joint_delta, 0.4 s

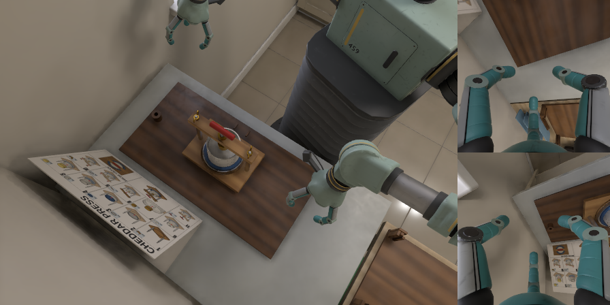R joints 128 81 -120 130 -131 107 140, 386 -421 250, 25 -14 -96, 58 81 3, 90, tips 0 -53 147, 46 27 147, -46 26 147. L joints 113 42 -118 131 -126 79 -90, 442 177 200, 29 -3 -96, -89 -38 -25, 70, tips 0 43 146, 37 -21 145, -37 -22 145. Torso joints 439. Base. Camera 705 174 1031, -22 -27 -94, -78 63 0

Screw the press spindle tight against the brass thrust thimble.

R495502499505494494508501t500500500i499501500m500500500 L500500500500500500501499t500499500i500499499m500500500 B500500500
